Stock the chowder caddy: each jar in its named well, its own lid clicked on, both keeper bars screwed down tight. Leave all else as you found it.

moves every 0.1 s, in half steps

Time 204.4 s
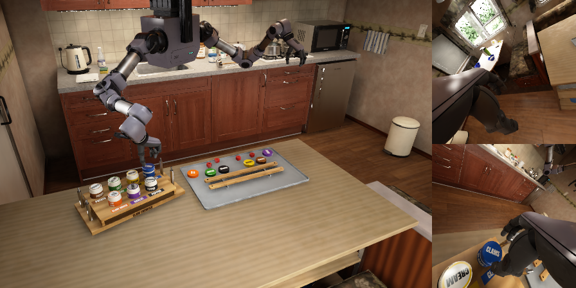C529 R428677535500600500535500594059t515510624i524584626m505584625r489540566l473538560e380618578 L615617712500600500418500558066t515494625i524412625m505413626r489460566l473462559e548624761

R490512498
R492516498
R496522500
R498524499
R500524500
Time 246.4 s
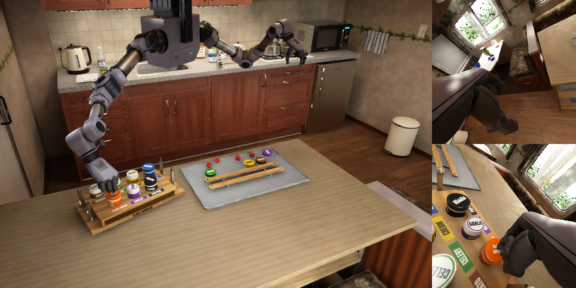C529 R403683485500600500586500449000t521545580i520547625m505543574r489540567l473537560e383611573 L615617712500600500418500558066t515494625i524412625m505413626r489460566l473462559e548624761

R500518500
R499518502
R498522504
R497526505i500504501
R497530507
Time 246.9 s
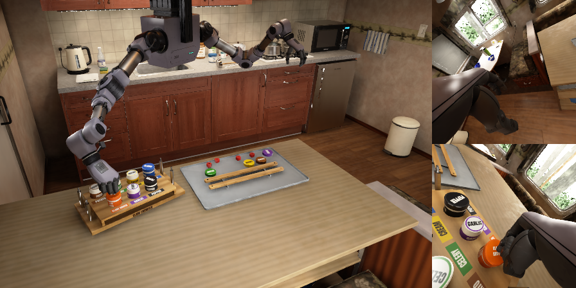C529 R404683484501600500586499449000t521544580i520542622m505543574r489540567l473537559e387612572 L615617711500600500418500558066t515494625i524412625m505413626r489460566l473462559e548624761

R494530508i500505502
R494532508i501509503
R493528510i501510504
R492524512
R493514510i501512504
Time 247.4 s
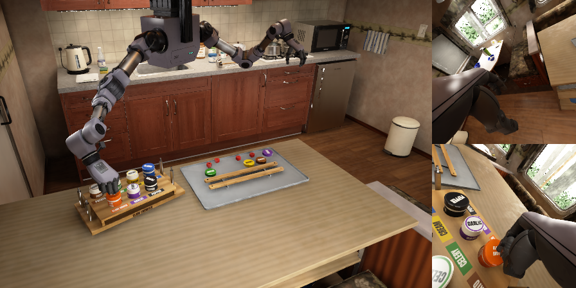C529 R404683484501600500586499449000t521544580i520543623m505543574r489540567l473537559e387612572 L615617711500600500418500558066t515494625i524412625m505413626r489460566l473462559e548624761

R494506508i501509503
R497494507i501509503
R498482504i501509503
R500474500i501507502
R500472500i500499500
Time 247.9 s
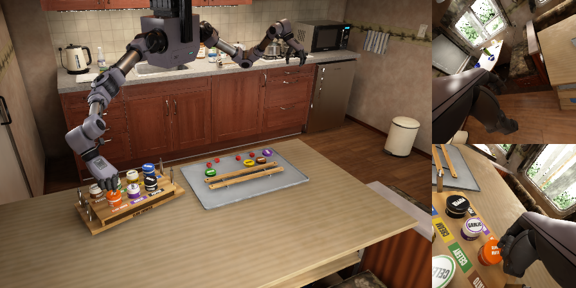C529 R403679485500600500586500449000t521544580i521553626m505543574r489540567l473537559e381611573 L615617712500600500418500558066t515494625i524412625m505413626r489460566l473462559e548624761

R501482503i500495498
R500488500
hold
R500498500
hold
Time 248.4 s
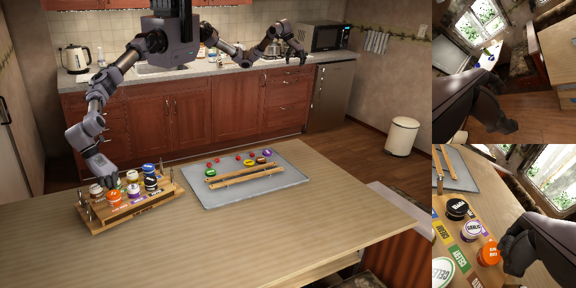C529 R404677486500600500586500449000t521544580i520547624m505543574r489540567l473537559e379608574 L615617712500600500418500558066t515494625i524412625m505413626r489460566l473462559e548624761

hold
Ri500498500
Rt500500508i501506502m500500504
Rt498493528i502526505m500505522
Rt496469542i504545503m500527543
Rt495451536i504545500m500552545
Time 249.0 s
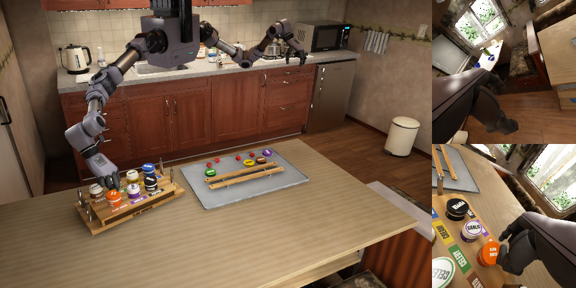C529 R404677486500600500586500449022t518530615i523579629m505555608r489540567l473537559e378608574 L615617712500600500418500558066t515494625i524412625m505413626r489460566l473462559e548624761

Rt496451517i503535495m500553528
Rt498470502m500538509
Rt499486497m500519500
hold
Ri500501500
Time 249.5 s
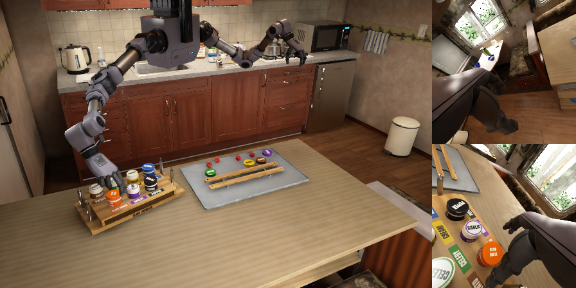C529 R404677486500600500586500449096t515488623i526605624m505606625r489540567l473537559e378608574 L615617712500600500418500558066t515494625i524412625m505413626r489460566l473462559e548624761

hold
hold
Rt500503501i500497501m500499500
Rt500508501i499494501m500496500
Rt500512501i499491501m500492500
Rt500513500i499490500m500490500
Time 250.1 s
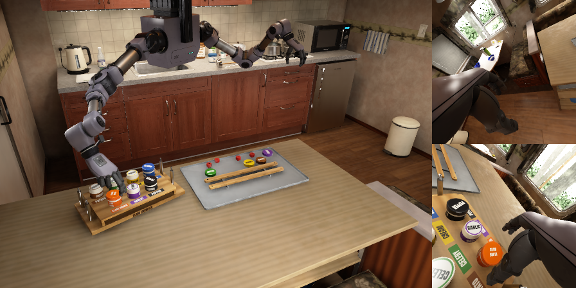C529 R404677486500600500586500449091t515495624i525599626m505602625r489540567l473537559e378608574 L615617712500600500418500558066t515494625i524412625m505413626r489460566l473462559e548624761

Rt500511500i499490500m500489500
Rt500506500i499490500m500489500
Rt500506500i500495500m500489500
Rt500505500i500496500m500495500
Ri500496500m500495500
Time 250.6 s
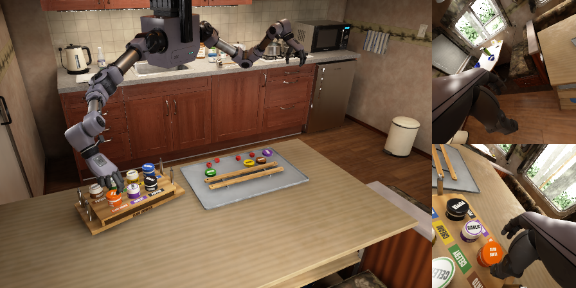C529 R404677486500600500586500449065t515507624i524587626m505586625r489540567l473537559e378608574 L615617712500600500418500558066t515494625i524412625m505413626r489460566l473462559e548624761

Rt500508500r500500499
Rt500501500i500499500m500498500
Rt500503500i500499500m500499500
Rt500497500
Rt500498500
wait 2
R499502502
R499504506
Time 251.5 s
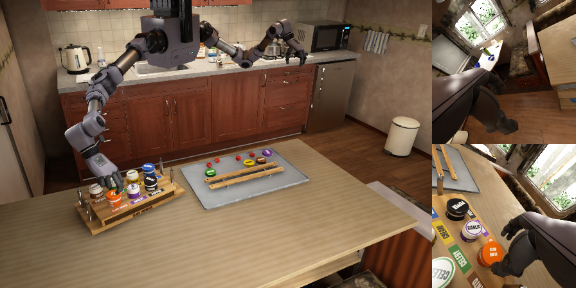C529 R404677486500600500586500449059t515510624i524584626m505584625r489540566l473537559e378608574 L615617712500600500418500558066t515494625i524412625m505413626r489460566l473462559e548624761

R498508508
R500514509
R499520506
R501524503
R500524500
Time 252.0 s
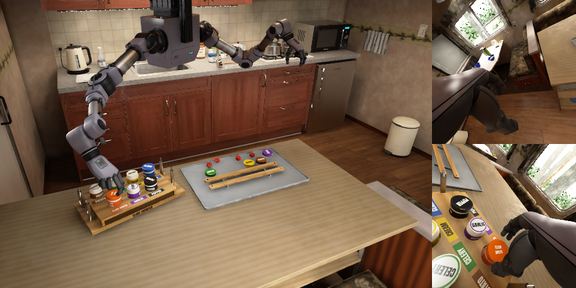C529 R403682487500600500586500449059t515510624i524584626m505584625r489540566l473537559e378610575 L615617712500600500418500558066t515494625i524412625m505413626r489460566l473462559e548624761

R500522500t500501500
R500520500t500504500i500496500m500496500
R500516500t500508500i499493500m500493500
Rt500510500i499490500m500490500
Rt500511500i499489500m500489500
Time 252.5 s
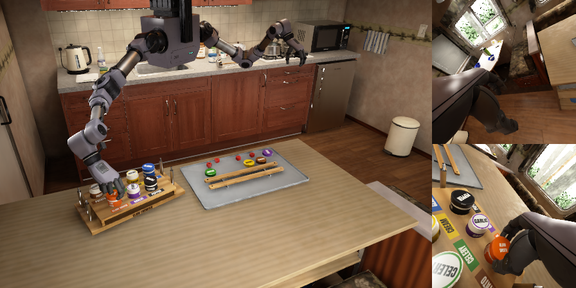C529 R403686487500600500586500449049t515515624i523579626m505579625r489540566l473537559e382613574 L615617712500600500418500558066t515494625i524412625m505413626r489460566l473462559e548624761

Rt501506500i500498500m500498500
Rt502517497i500493499m500494498r500500498l500500498
Rt503528493i499489497m500490496r500500497
Rt502529493i499486497m500488496l500500497
Rt502529493i499483497m500484496r500500497
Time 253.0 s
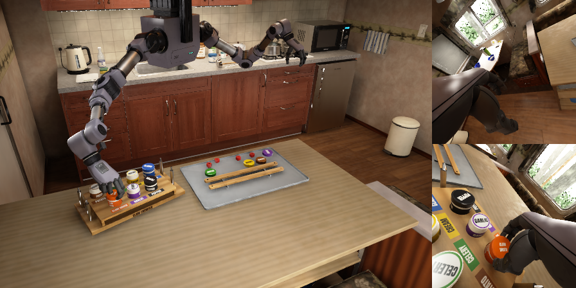C529 R403686487500600500586500449046t515517624i523579625m505578625r489540563l473537557e382613574 L615617712500600500418500558066t515494625i524412625m505413626r489460566l473462559e548624761

Rr500500497l500500498
Rl500500498
R500496500m500485496r500500497l500500498
R500494500
R500492500r500501497l500501498
